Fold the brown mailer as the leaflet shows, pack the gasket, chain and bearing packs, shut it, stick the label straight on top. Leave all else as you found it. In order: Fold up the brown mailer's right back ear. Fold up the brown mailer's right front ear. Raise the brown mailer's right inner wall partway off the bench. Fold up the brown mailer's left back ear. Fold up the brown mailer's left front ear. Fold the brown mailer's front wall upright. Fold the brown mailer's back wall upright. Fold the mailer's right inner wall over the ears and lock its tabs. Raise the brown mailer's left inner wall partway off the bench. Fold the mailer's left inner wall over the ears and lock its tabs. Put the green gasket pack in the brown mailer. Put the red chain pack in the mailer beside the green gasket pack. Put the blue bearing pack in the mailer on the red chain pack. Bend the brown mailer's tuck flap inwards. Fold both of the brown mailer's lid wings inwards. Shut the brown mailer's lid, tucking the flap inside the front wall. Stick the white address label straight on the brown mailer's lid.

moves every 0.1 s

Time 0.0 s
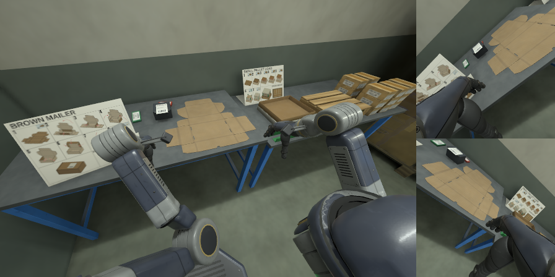C545 R567603343500600500474500597096t515488623i521606624m504606625r487607622l472604602e608603270 L447608329500600500526500403096t515512623i521394624m504394625r487393622l472396602e493606264 E485545

R499499499 L499499499
R499496499 L499497499
R499489499e500491500 L499490499e500491500
R500482498e500482499 L499482499e500482499
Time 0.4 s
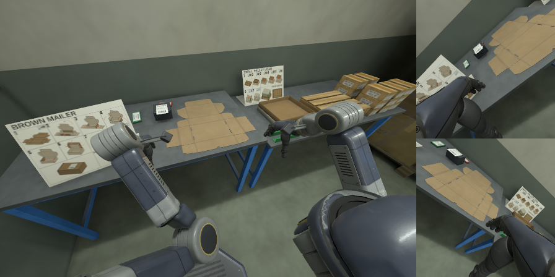C545 R567603343500600500474500597096t515488623i521606624m504606625r487607622l472604602e608604270 L447607329500600500526500403096t515512623i521394624m504394625r487393622l472396602e493607265 E485545

R499477498e500478500 L499476498e500477500
R499475498e500477502 L500476498e500477501
R499476499e500478501 L500478499e500478501
R499483499e499482498 L499483499e500482498
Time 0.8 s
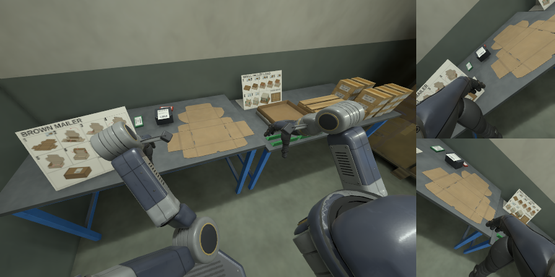C545 R567602342500600500474500597096t515488623i521606624m504606625r487607622l472604602e608602271 L447607329500600500526500403096t515512623i521394624m504394625r487393622l472396602e493606265 E485545

R499492499e499491498 L499491499e500490498
hold
hold
R500498499
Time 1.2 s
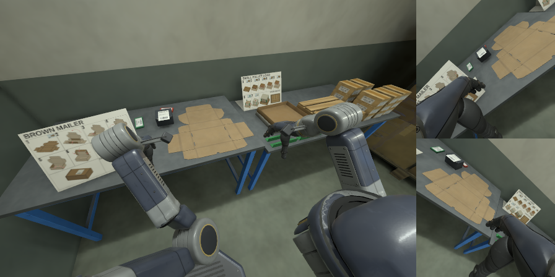C545 R567603342500600500474500597096t515488623i521606624m504606625r487607622l472604602e608603270 L447608329500600500526500403096t515512623i521394624m504394625r487393622l472396602e493606264 E485545

hold
hold
B504497500
B511490501
B520481501
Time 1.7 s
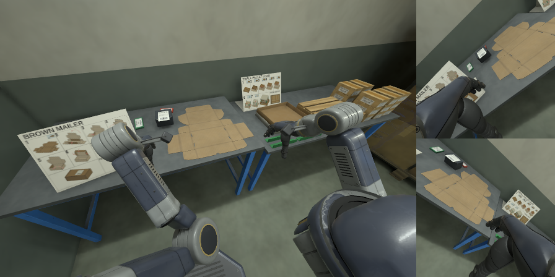C545 R568602343500600500474500597096t515488623i521606624m504606625r487607622l472604602e609603272 L447607330500600500526500403096t515512623i521394624m504394625r487393622l472396602e494606266 E485545

B529473502
B537467502
B542462502
B545459502
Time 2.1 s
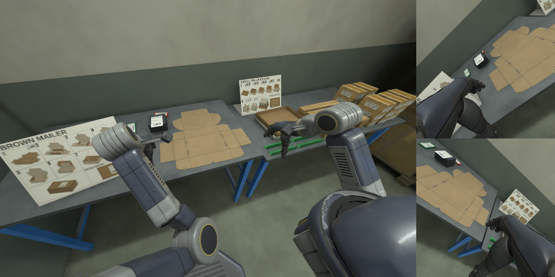C545 R568603343500600500474500597096t515488623i521606624m504606625r487607622l472604602e608603270 L447608330500600500526500403096t515512623i521394624m504394625r487393622l472396602e493606265 E485545

B546458503
B545459503
B543461503
B539464502
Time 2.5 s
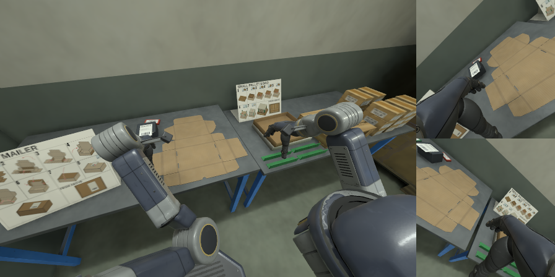C545 R567603342500600500474500597096t515488623i521606624m504606625r487607622l472604602e608603270 L447607329500600500526500403096t515512623i521394624m504394625r487393622l472396602e493606264 E485545

B533470502
B526477501
L498499496 B517485501
B507493501
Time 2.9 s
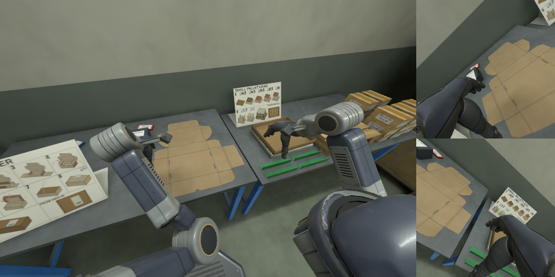C546 R567603342500600500474500597096t515488623i521606624m504606625r487607622l472604602e607603268 L446608328500600499526499403096t515512623i521394624m504394625r487393622l472396602e492606263 E485545

hold
hold
hold
hold
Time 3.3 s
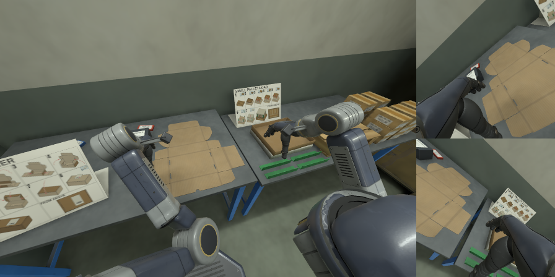C545 R567603342500600500474500597096t515488623i521606624m504606625r487607622l472604602e608603271 L447607329500600500526500403096t515512623i521394624m504394625r487393622l472396602e493606265 E485545

hold
hold
hold
hold
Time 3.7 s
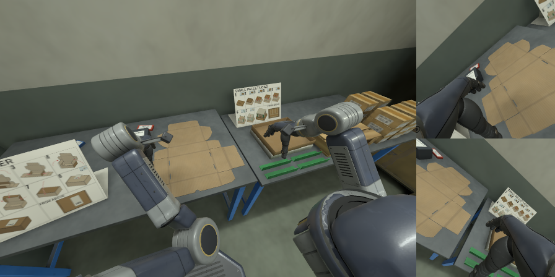C545 R567603342500600500474500597096t515488623i521606624m504606625r487607622l472604602e608603270 L447608329500600500526500403096t515512623i521394624m504394625r487393622l472396602e493606264 E485545

hold
hold
E513511
E536530
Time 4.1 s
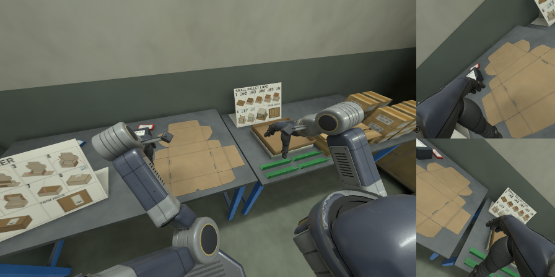C546 R569603342500600500475500597096t515488623i521606624m504606625r487607622l472604602e608603269 L448607330500600500524500403096t515512623i521394624m504394625r487393622l472396602e493606265 E486545

E556547
E558548
E540533
hold
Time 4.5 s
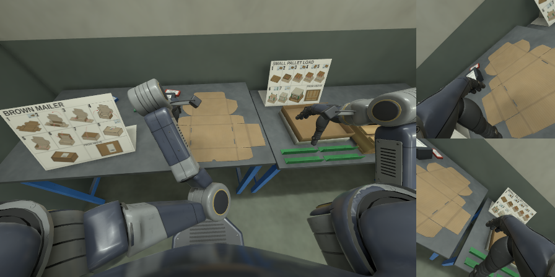C556 R590599328500600500496500600096t515488623i521606624m504606625r487607622l472604602e614599248 L470604341500600500504500400096t515512623i521394624m504394625r487393622l472396602e501602268 E497555

hold
hold
hold
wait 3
Lr500502501
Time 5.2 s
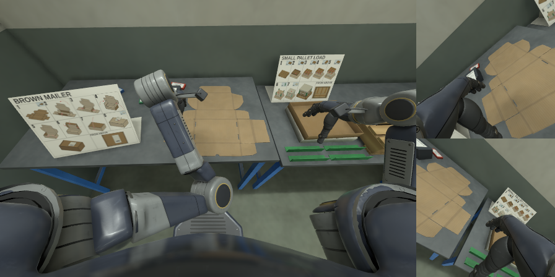C558 R595599324500600500500500600096t515488623i521606624m504606625r487607622l472604602e615599244 L475603343500600500500500400096t515512623i521394624m504394625r487393622l472396602e503602268 E500557

Li501500500m501500500r500525500l501510505
Li502500500m502500500r501555484l504540505
Li502500500r502558458l507562483
Lr502535447l506550456
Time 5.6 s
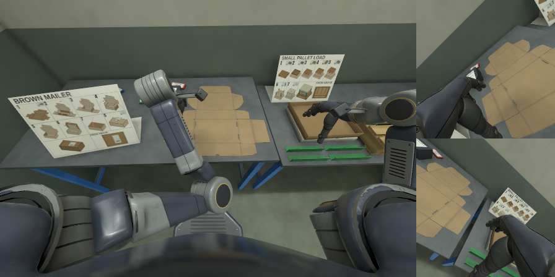C558 R595599324500600500500500600096t515488623i521606624m504606625r487607622l472604602e615599244 L475603343500600500500500400096t515512623i523395624m506394625r489456591l478452596e503602268 E500557

Lr501511464l503522457
Lr501501486l500501478
Lr500500497l500499494
Lr500500499l501500498
L500498501501501500500r500500499l501500498
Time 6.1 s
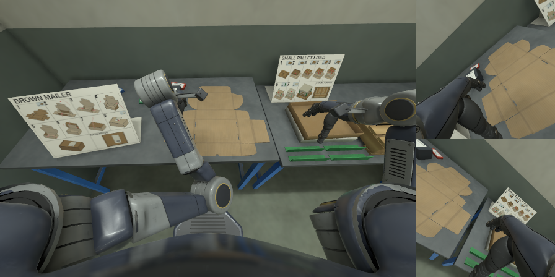C558 R595599324500600500500500600096t515488623i521606624m504606625r487607622l472604602e615599244 L475603343500600500500500400096t515512623i523394624m506394625r490460567l479462562e502602268 E500557

L502496505503502500500
L504493510505503500500l500500498
L507490516507504500500e495502507
L510487521509506500500l500500499e492504510
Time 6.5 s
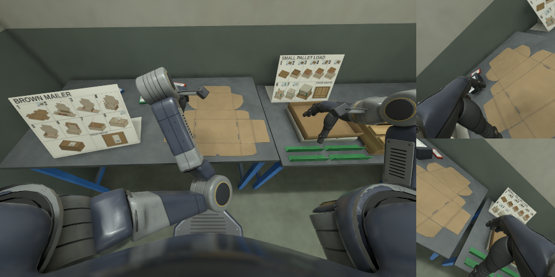C558 R595599324500600500500500600096t515488623i521606624m504606625r487607622l472604602e615599244 L477600348500600507495507400096t515512623i523394624m506394625r490460566l479462560e502602270 E500557

L513484525511508500500e491504511
L516480529513510500500e490503512
L520478531514511500500e488504513
L525477531516512500500e486505513
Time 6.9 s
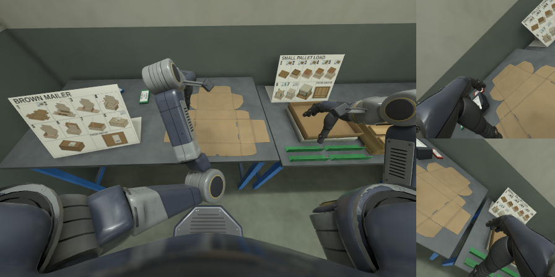C558 R595599324500600500500500600096t515488623i521606624m504606625r487607622l472604602e615599244 L483593359501598522483522404096t515512623i523394624m506394625r490460566l479462560e497603275 E500557

L528476531516513499500e484506514
L532476530516514498500e482506515
L535478529516515496500e480507515
L537482526515515495500e478507515
